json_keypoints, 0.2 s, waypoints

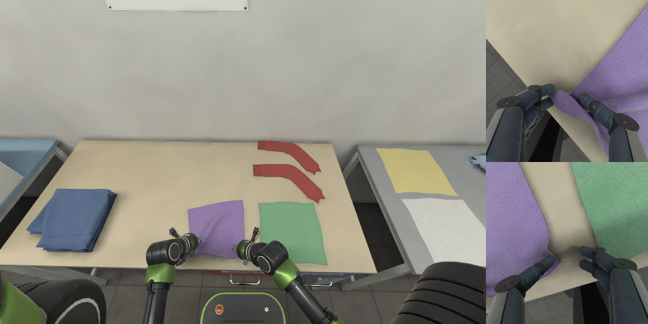R 319 -20 806, 21 0 -98, -29 -96 -6, 36, tips 0 -27 145, 12 26 147, -12 26 146. L 316 224 807, 4 18 -98, 70 -70 -11, 37, tips 0 28 146, 12 -27 147, -12 -26 147. Base. Head 0 52. Camera 106 0 1661, 62 0 -78, 0 -100 0
{"right": {"points": [294.1, -19.6, 923.2, 327.1, 6.6, 807.5, 311.1, -46.8, 804.3], "thumb": [0.0, -27.2, 145.2], "index": [11.5, 25.8, 146.6], "middle": [-11.5, 25.7, 146.2]}, "left": {"points": [312.1, 201.7, 924.9, 336.5, 203.5, 803.9, 296.3, 243.9, 810.0], "thumb": [0.0, 27.7, 145.6], "index": [11.5, -26.7, 146.8], "middle": [-11.5, -26.4, 147.0]}, "base": [0.0, 0.0, 0.000], "head": [0.001, 0.900]}

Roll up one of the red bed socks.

{"right": {"points": [281.8, -33.5, 923.6, 313.1, -7.5, 807.3, 297.1, -60.7, 804.4], "thumb": [0.0, -27.3, 145.2], "middle": [-11.5, 25.9, 146.2]}, "left": {"points": [304.2, 205.8, 924.4, 316.3, 218.2, 802.3, 276.6, 257.2, 815.7], "thumb": [0.0, 27.9, 145.6], "index": [11.5, -26.6, 146.9], "middle": [-11.5, -26.8, 147.0]}, "base": [-0.2, -0.2, 0.000], "head": [0.004, 0.901]}
